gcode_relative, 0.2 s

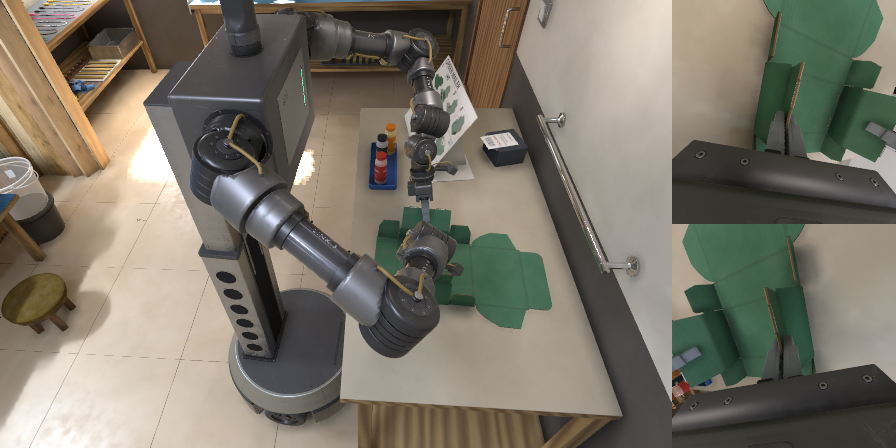R 456 -99 896, 18 35 -92, 0 -94 -35, 2. L 455 113 897, 18 -35 -92, 0 -93 36, 2. Base. Camera 368 -776 1821, -14 66 -74, 99 15 -5

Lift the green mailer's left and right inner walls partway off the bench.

T1 G91 G1 X-0.1 Y0.2 Z0.0 A-0.2 B-0.1 C0.0 S0.0
T2 G91 G1 X0.3 Y-1.1 Z-0.1 A0.0 B0.0 C0.0 S0.1
